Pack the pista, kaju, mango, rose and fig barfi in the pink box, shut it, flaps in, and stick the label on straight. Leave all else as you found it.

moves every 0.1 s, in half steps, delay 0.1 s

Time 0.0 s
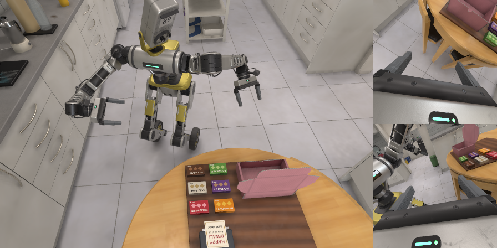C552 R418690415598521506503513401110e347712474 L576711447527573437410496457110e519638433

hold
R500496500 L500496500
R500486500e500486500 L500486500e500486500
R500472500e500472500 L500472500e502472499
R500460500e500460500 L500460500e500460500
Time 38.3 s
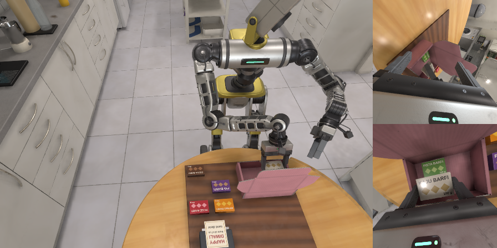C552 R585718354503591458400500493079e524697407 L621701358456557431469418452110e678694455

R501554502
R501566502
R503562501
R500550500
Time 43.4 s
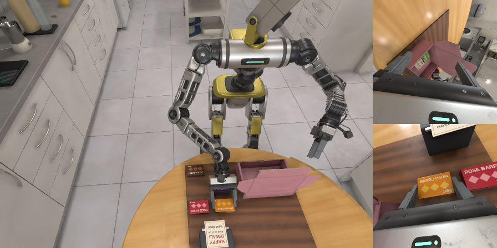C552 R531737321505564423400499493079e483700418 L621701358456557431469418452110e678694455

hold
R500500500500500500496
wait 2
R499490506
R498478516
R497462531
R498450550
R495444568e466502532
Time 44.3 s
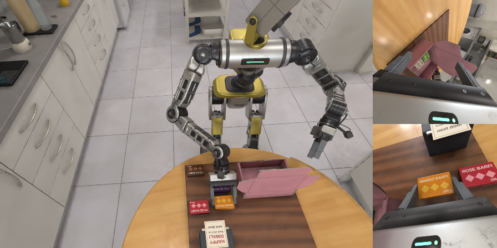C552 R531733324505564424400499493079e480700420 L621701358456557431469418452110e678694455

R499444578
R522446568
R544450547
R576466526
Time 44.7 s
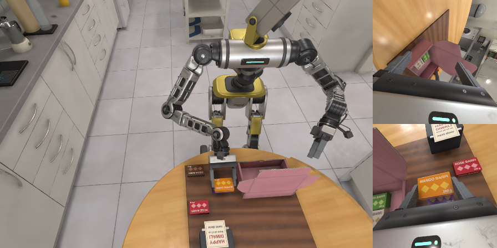C552 R532721339505564423400500493079e474700425 L621701358456557431469418452110e678694455

R597482512
R609494504
R613498503
R614500505e600510476
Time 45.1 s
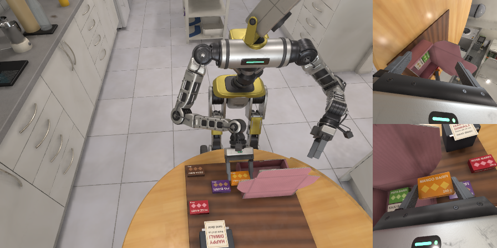C552 R551717342505564424400499494079e489703419 L621701358456557431469418452110e678694455

R613502506e600506483
R607502505
R602500504
R577500503
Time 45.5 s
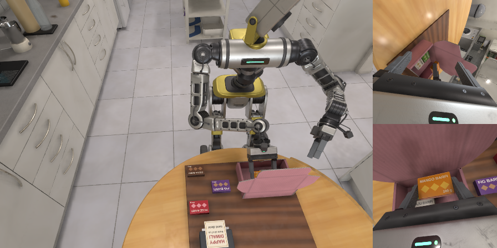C552 R575717343504564423400499494079e510704414 L621701358456557431469418452110e678694455

R548500504
R521502503
hold
hold
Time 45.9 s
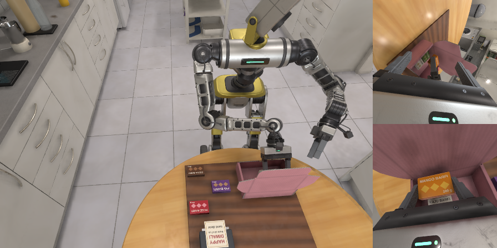C552 R586717343505564423400499493079e520702412 L621701358456557431469418452110e678694455

hold
R499516496
R499534488499498498500
R502550484
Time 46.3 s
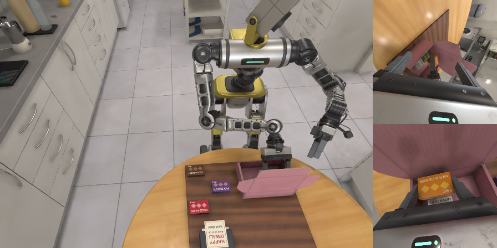C552 R587719343505564423400500493079e520702412 L621701358456557431470418452110e678694455

R502556484
R502548492
R501530497500500500510
R500512500500500500509
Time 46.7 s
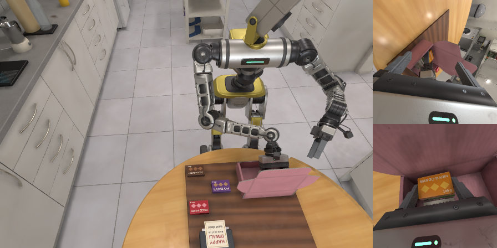C552 R587730340506564423400500493079e519703414 L621701358456557431469418452110e678694455

R500504500
hold
hold
hold
R500490500
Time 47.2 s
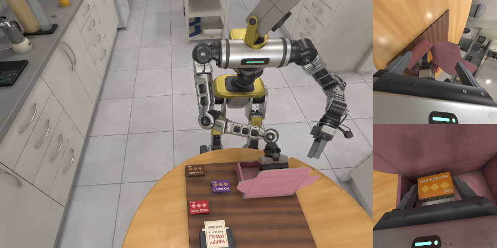C552 R587731340506564423400500492088e519704414 L621701358456557431469418452110e678694455

R499478503
R498460511
R492446520
R474446525503500501500
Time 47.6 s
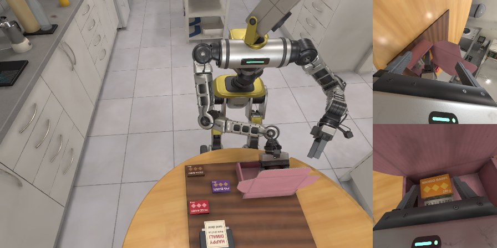C552 R586725342506564423400500492088e519703413 L621701358456557431469418452110e678694455

R451456524506500501508e463508506
R424476513507500500500
R406492501507500500500
R396502493507500500500
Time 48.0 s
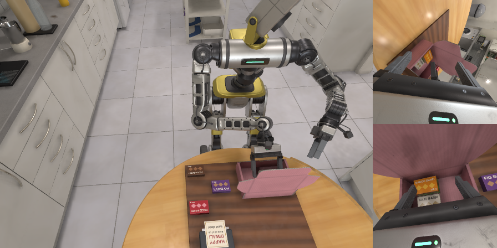C552 R574717346506567426400501492096e511704414 L621701358456557431470418452110e678694455

R394504490508502502500
R394502490508502502500
R395502491508500502500e421490522
R395504491508500502500
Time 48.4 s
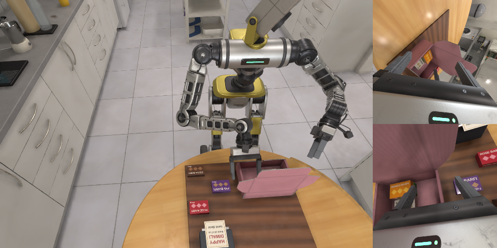C552 R552717344505571430400500493096e493703417 L621701358456557431470418452110e678694455

R398506485506500501500
R402510472504500499500
R407516459503500501500
R410520450
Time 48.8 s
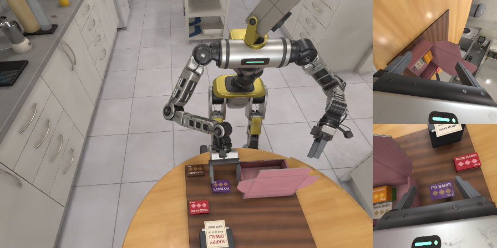C552 R530719340506574433400501492096e477699422 L621701358456557431469418452110e678694455

R413522446e468480507
R415520446e476484504
R423520451
R443514462
